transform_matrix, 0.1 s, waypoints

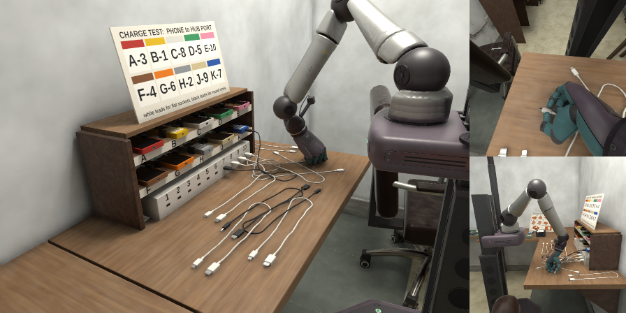R 350 -226 6, 16 -58 -80, -89 27 -37, 2, tips 18 35 106, 18 59 107, 6 43 74, -10 40 66, -21 39 59. Base. Camera 111 922 479, 40 -84 -37, -91 -41 -5
matrix: -0.435 -0.886 0.162 0.350 -0.771 0.273 -0.575 -0.226 0.465 -0.375 -0.802 0.006; gripper: 0.002; thumb: 0.018 0.035 0.106; index: 0.018 0.059 0.107; middle: 0.006 0.043 0.074; ring: -0.010 0.040 0.066; little: -0.021 0.039 0.059
base: 0.000 0.000 0.000

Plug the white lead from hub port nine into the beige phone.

matrix: -0.433 -0.887 0.159 0.351 -0.770 0.272 -0.577 -0.226 0.469 -0.372 -0.801 0.005; gripper: 0.000; thumb: 0.018 0.038 0.107; index: 0.020 0.054 0.108; ring: -0.009 0.040 0.066; little: -0.021 0.039 0.060
